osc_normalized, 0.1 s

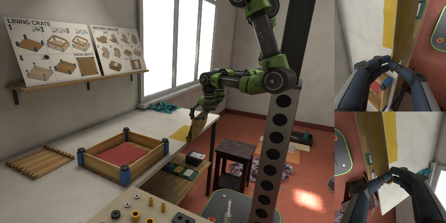R 310 -22 154, 56 3 -83, 83 5 56, 0, tips 0 -6 143, 12 8 145, -12 9 146. L 298 179 154, 56 4 -83, -83 -5 -56, 0, tips 0 5 143, 12 -7 146, -12 -7 145. Base. Camera -158 1223 553, 49 -81 -31, -85 -52 2

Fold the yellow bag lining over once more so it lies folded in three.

[0.007, 0.000, -0.053, 0.000, 0.000, 0.000, 1.00, 0.000, 0.000, 0.000, 0.000, 0.000, 0.000, 0.000, 0.000, 0.000, 0.009, 0.002, -0.052, 0.000, 0.000, 0.000, 1.00, 0.000, 0.000, 0.000, 0.000, 0.000, 0.000, 0.000, 0.000, 0.000, 0.000, 0.000, 0.000]
